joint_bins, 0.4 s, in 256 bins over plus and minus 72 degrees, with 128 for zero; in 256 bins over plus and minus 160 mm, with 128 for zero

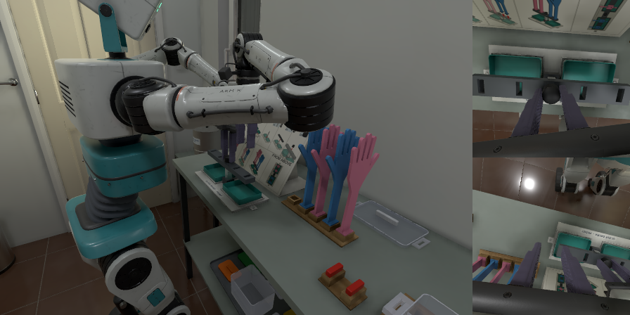R joints 101 62 -75 129 -69 106 -105, 321 -241 261, -1 0 -100, 7 100 0, 38. L joints 113 -3 -116 89 -64 65 83, 401 -61 129, 0 0 -100, 5 -100 0, 31. Torso joints 389. Base. Camera -140 -736 497, 60 70 -39, 76 -65 2

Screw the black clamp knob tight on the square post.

128 128 128 128 128 128 128 76 122 131 136 128 119 135 48 0 128 128 128 128
